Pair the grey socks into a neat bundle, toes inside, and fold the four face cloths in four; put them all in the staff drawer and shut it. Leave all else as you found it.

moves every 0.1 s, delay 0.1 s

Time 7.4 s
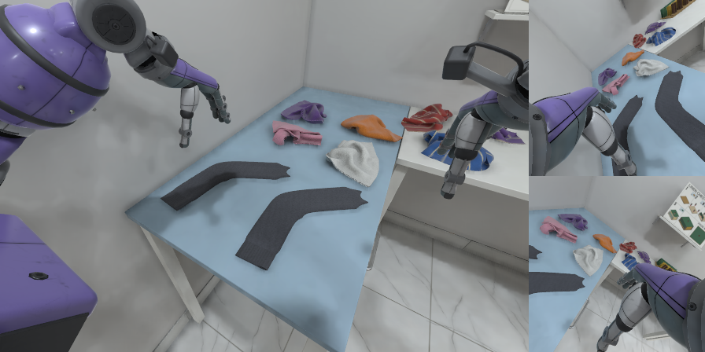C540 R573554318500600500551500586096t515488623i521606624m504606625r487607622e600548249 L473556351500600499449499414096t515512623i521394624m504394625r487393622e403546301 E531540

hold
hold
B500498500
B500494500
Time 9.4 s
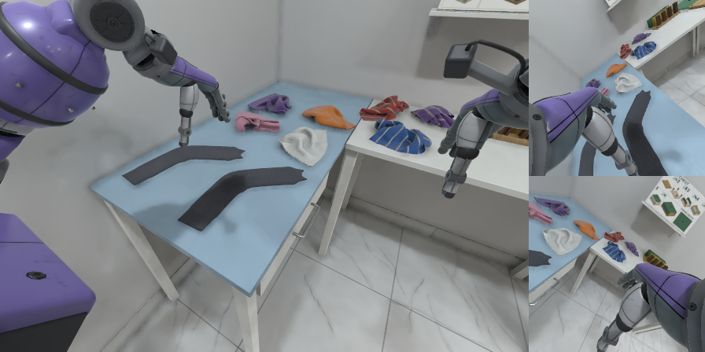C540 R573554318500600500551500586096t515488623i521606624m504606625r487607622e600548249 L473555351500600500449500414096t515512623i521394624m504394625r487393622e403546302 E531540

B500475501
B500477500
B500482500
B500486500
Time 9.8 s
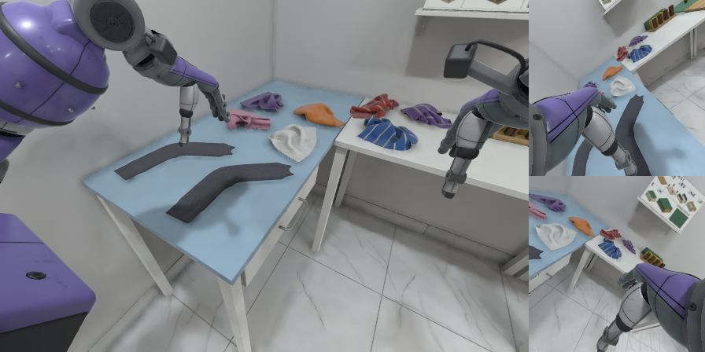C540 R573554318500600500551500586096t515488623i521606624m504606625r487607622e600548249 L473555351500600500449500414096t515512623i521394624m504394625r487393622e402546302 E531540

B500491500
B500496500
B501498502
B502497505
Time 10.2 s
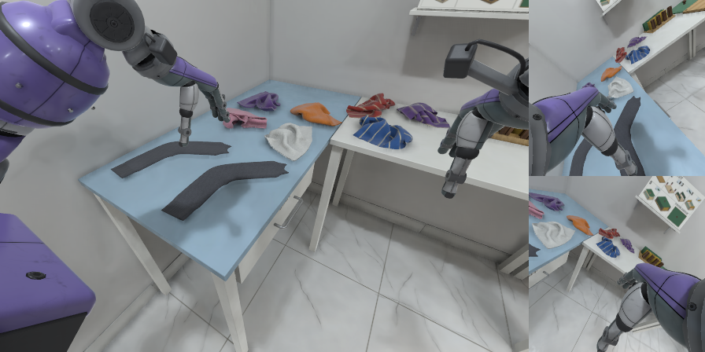C540 R573554318500600500551500586096t515488623i521606624m504606625r487607622e600548249 L473555351500600500449500414096t515512623i521394624m504394625r487393622e403546301 E531540

B504495508
B506492512
B508489517
B509487522
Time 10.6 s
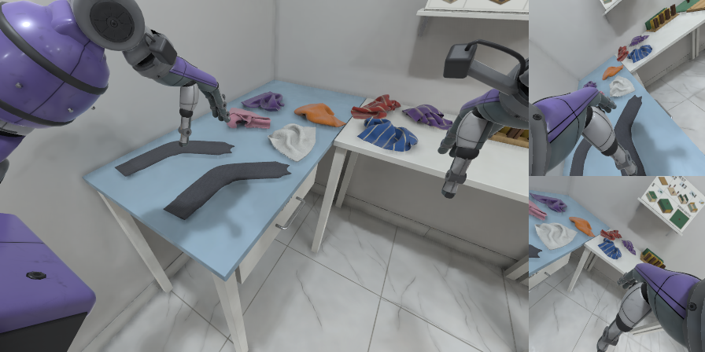C540 R573554318500600500551500586096t515488623i521606624m504606625r487607622e600548249 L473555351500600500449500414096t515512623i521394624m504394625r487393622e403546301 E531540

B511485525
B513482528
B515480532
B517479536
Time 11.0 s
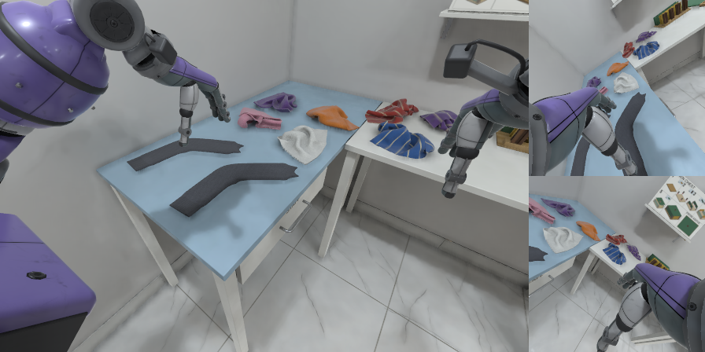C540 R573554318500600500551500586096t515488623i521606624m504606625r487607622e600548249 L473555351500600500449500414096t515512623i521394624m504394625r487393622e403546301 E531540

B518477539
B520474543
B521473545
B523471548
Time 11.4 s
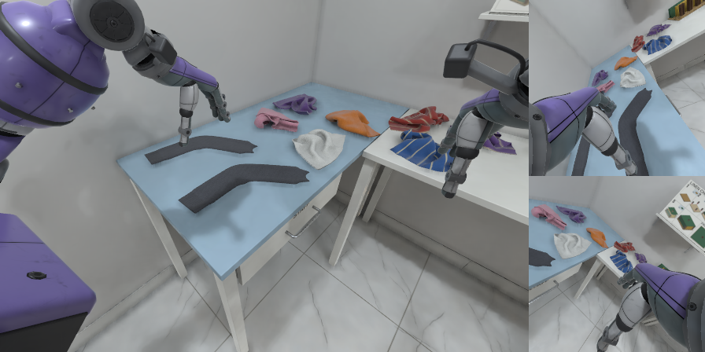C540 R573554318500600500551500586096t515488623i521606624m504606625r487607622e600548249 L473555351500600500449500414096t515512623i521394624m504394625r487393622e403546302 E531540

B524469551
B525468553
B526467556
B527466558
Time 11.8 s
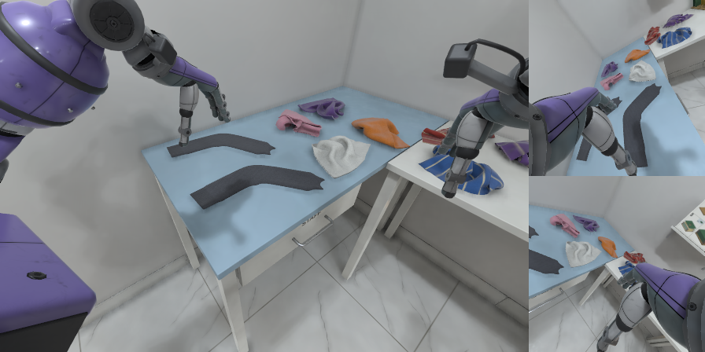C540 R573554318500600500551500586096t515488623i521606624m504606625r487607622e600548249 L473555351500600500449500414096t515512623i521394624m504394625r487393622e403546302 E531540

B528465559
B529464560
B530463562
B531462564
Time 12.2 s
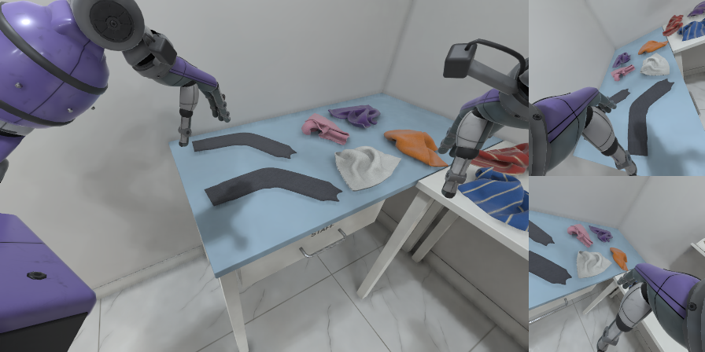C540 R573554318500600500551500586096t515488623i521606624m504606625r487607622e600548249 L473555351500600500449500414096t515512623i521394624m504394625r487393622e403546302 E531540

B531462564
B532461566
B531462565
B531462565
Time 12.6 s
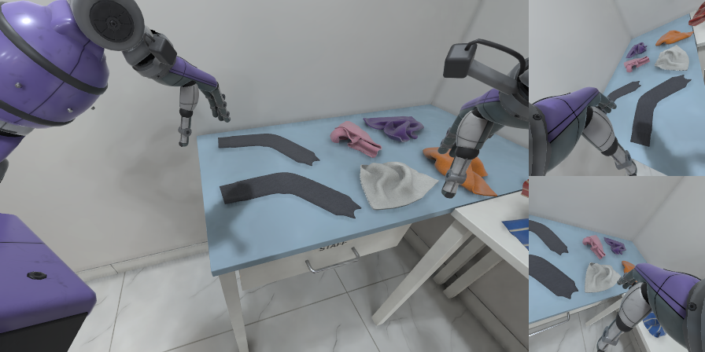C540 R573554318500600500551500586096t515488623i521606624m504606625r487607622e600548249 L473555351500600500449500414096t515512623i521394624m504394625r487393622e403546301 E531540

B531462565
B530462564
B530462564
B530463561
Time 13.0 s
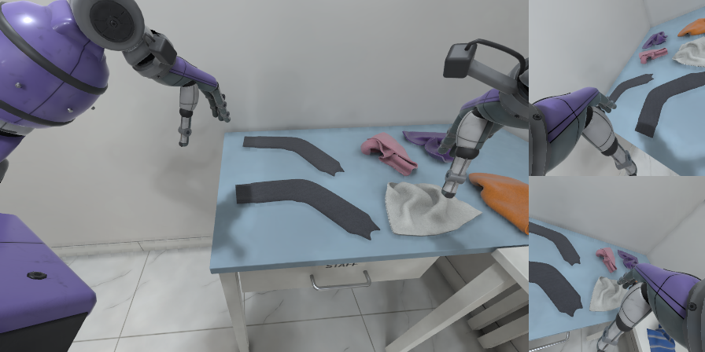C540 R573554318500600500551500586096t515488623i521606624m504606625r487607622e600548249 L473555351500600500449500414096t515512623i521394624m504394625r487393622e402546301 E531540

B530463562
B529464560
B528465559
B527467557
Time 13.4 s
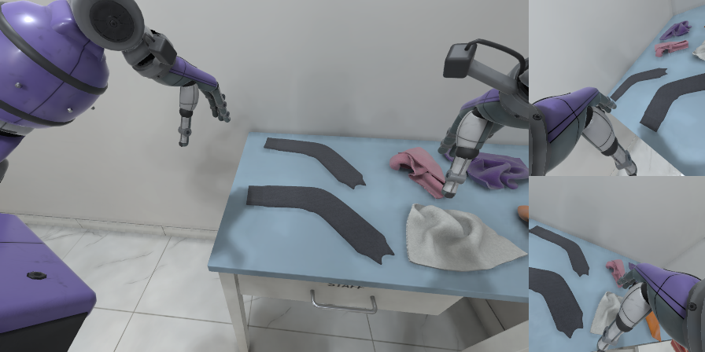C540 R573554318500600500551500586096t515488623i521606624m504606625r487607622e600548249 L473555351500600500449500414096t515512623i521394624m504394625r487393622e403546301 E531540

B525468554
B524469551
B523471548
B521473545
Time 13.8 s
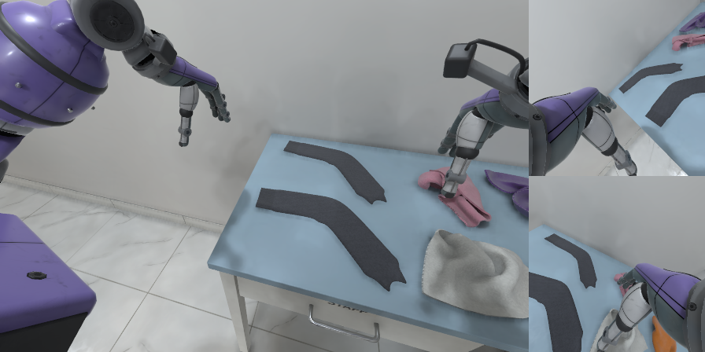C540 R573554318500600500551500586096t515488623i521606624m504606625r487607622e600548249 L473555351500600500449500414096t515512623i521394624m504394625r487393622e402546302 E531540

B520475543
B518477539
B516478535
B514480532
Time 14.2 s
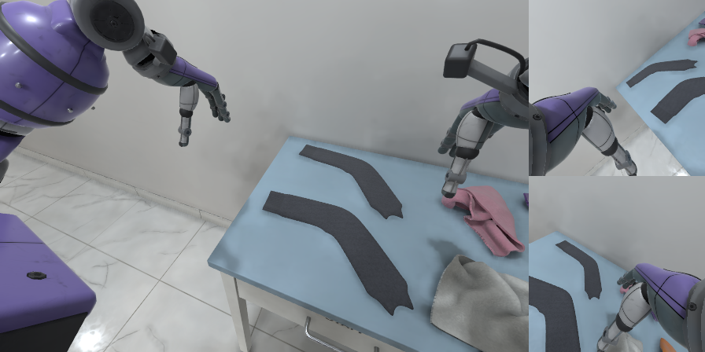C540 R573554318500600500551500586096t515488623i521606624m504606625r487607622e600548249 L473555351500600500449500414096t515512623i521394624m504394625r487393622e403546301 E531540

B513483528
B512485525
B510488521
B507490517
